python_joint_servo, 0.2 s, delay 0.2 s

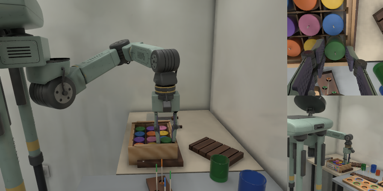R joints -39 107 83 127 72 85 24, 558 -171 84, 1 0 -100, 93 -38 1, 37. Torso joints 619. Base. Camera 299 -712 386, 32 91 -26, 94 -34 -4
arm.servo_j([-0.678, 1.868, 1.440, 2.218, 1.263, 1.492, 0.411])
arm.gripper.move(0.037)
torso.move(0.619)
base.move(0.000, 0.000, 0.000)

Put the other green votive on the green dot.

arm.gripper.move(0.052)
